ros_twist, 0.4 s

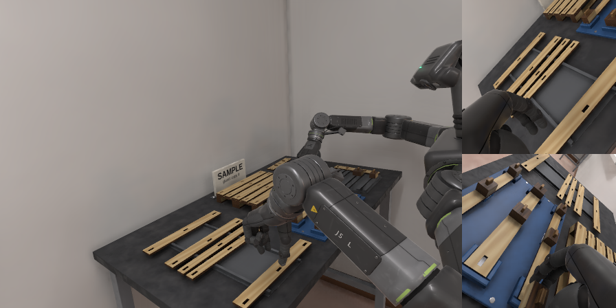R 553 -154 65, 0 0 -100, 0 100 0, 31, tips 15 23 124, 24 69 125, 6 69 125, -10 42 56, -22 41 51. L 336 453 128, 0 0 -100, -96 29 0, 41, tips 15 -19 125, 24 -75 126, 6 -75 126, -10 -40 66, -21 -39 60. Base. Camera 14 907 502, 65 -71 -27, -75 -66 -8

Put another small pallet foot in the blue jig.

right_twist: {linear: {x: 0.007, y: 0.044, z: -0.029}, angular: {x: 0.00, y: 0.00, z: 0.00}}
right_gripper: {position: 0.016}
right_thumb: {thumb_x: 0.000, thumb_y: 0.000, thumb_z: 0.000}
right_index: {index_x: 0.000, index_y: 0.000, index_z: 0.000}
right_middle: {middle_x: 0.000, middle_y: 0.000, middle_z: 0.000}
right_ring: {ring_x: 0.000, ring_y: 0.000, ring_z: 0.000}
right_little: {little_x: 0.000, little_y: 0.000, little_z: 0.000}
left_twist: {linear: {x: 0.000, y: 0.000, z: 0.000}, angular: {x: 0.00, y: 0.00, z: 0.00}}
left_gripper: {position: 0.041}
left_thumb: {thumb_x: 0.000, thumb_y: 0.000, thumb_z: 0.000}
left_index: {index_x: 0.000, index_y: 0.000, index_z: 0.000}
left_middle: {middle_x: 0.000, middle_y: 0.000, middle_z: 0.000}
left_ring: {ring_x: 0.000, ring_y: 0.000, ring_z: 0.000}
left_little: {little_x: 0.000, little_y: 0.000, little_z: 0.000}
cmd_vel: {linear: {x: 0.000, y: 0.000}, angular: {z: 0.000}}
